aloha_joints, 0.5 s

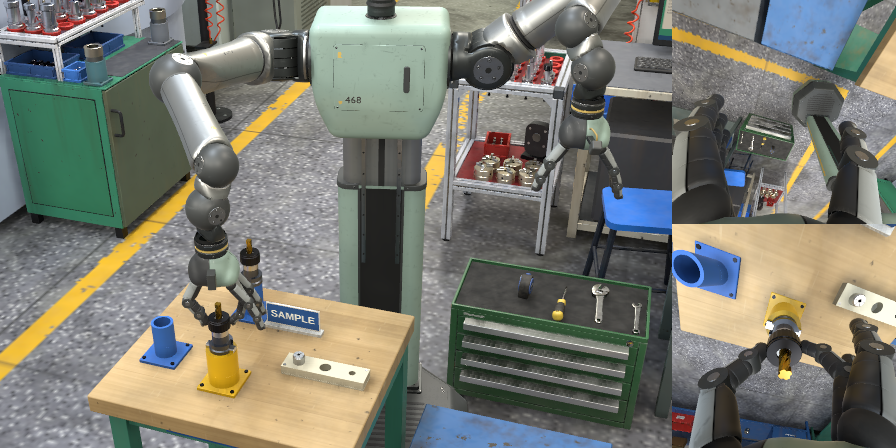R joints 102 29 -117 68 -75 18 30, 642 -269 153, -1 0 -100, -15 99 0, 33, tips 0 -26 144, 23 79 145, 0 25 146, -23 78 145. L joints -8 132 13 121 -68 36 -134, 412 396 334, 0 0 -100, 0 -100 0, 126, tips 0 76 145, 23 -74 147, 0 -74 147, -23 -74 147. Torso joints 804. Base. Camera 1929 85 1087, -87 -9 -49, -9 100 -2
[-0.138, 2.298, 0.233, 2.107, -1.184, 0.624, -2.338, 1.00, 0.000, 0.076, 0.145, 0.023, -0.074, 0.147, 0.000, -0.074, 0.147, -0.023, -0.074, 0.147, 1.787, 0.501, -2.044, 1.181, -1.310, 0.318, 0.526, 0.26, 0.000, -0.026, 0.144, 0.023, 0.079, 0.145, 0.000, 0.025, 0.146, -0.023, 0.078, 0.145, 0.804, 0.000, 0.000, 0.000]

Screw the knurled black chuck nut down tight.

[-0.139, 2.297, 0.233, 2.107, -1.184, 0.623, -2.338, 1.00, 0.000, 0.076, 0.145, 0.023, -0.074, 0.147, 0.000, -0.074, 0.147, -0.023, -0.074, 0.147, 1.794, 0.499, -2.058, 1.191, -1.296, 0.322, 0.763, 0.15, 0.000, 0.007, 0.128, 0.023, 0.080, 0.145, 0.000, -0.023, 0.118, -0.023, 0.078, 0.145, 0.804, 0.000, 0.000, 0.000]
